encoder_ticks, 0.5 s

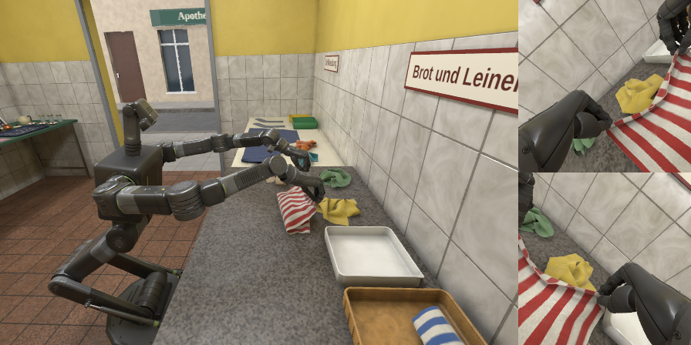R joints 112 28 -94 59 -109 46 -147, 784 -175 121, 32 5 -94, 93 14 33, 0, tips 16 41 125, 21 51 126, 7 50 126, -12 47 121, -27 49 109. L joints 105 13 -78 50 66 -50 22, 788 56 120, 31 -10 -95, -90 30 -32, 0, tips 14 -46 124, 21 -50 126, 4 -47 126, -12 -47 122, -27 -49 109. Torso joints 169. Base. Camera 564 -1005 604, 1 91 -41, 100 -3 -3
3324,2361,982,2725,803,2570,378,0,16,41,125,21,51,126,7,50,126,-12,47,121,-27,49,109,3246,2199,1161,2612,2794,1480,2304,0,14,-46,124,21,-50,126,4,-47,126,-12,-47,122,-27,-49,109,169,0,0,2048

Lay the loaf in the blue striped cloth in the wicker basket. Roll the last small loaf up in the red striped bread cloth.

3308,2357,974,2720,775,2545,402,0,20,78,105,18,31,116,5,37,119,-12,48,121,-27,49,109,3231,2200,1150,2612,2773,1511,2326,0,20,-80,106,19,-28,115,5,-37,120,-12,-47,122,-27,-49,109,169,0,0,2048
